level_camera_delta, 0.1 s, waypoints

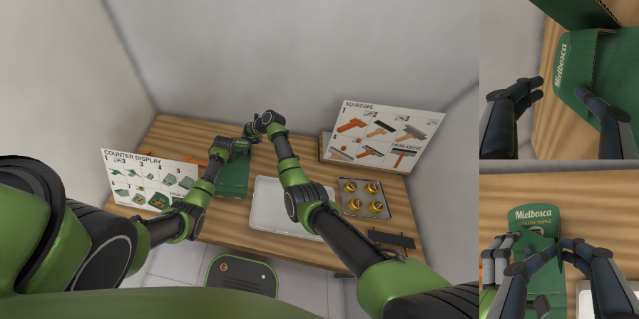R 61 773 597, 1 96 29, 99 3 -11, 1, tips 0 -9 144, 12 9 145, -12 9 144. L -36 849 611, 14 61 78, 0 79 -62, 47, tips 0 33 146, 12 -32 147, -12 -32 147. Base. Head 12 58. Camera 922, 0 85 53, 100 0 0

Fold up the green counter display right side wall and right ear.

R500502500500500500499t500508497i500493497m500489495 L499499500500500500501t500501499i500500500m500500500 E497500
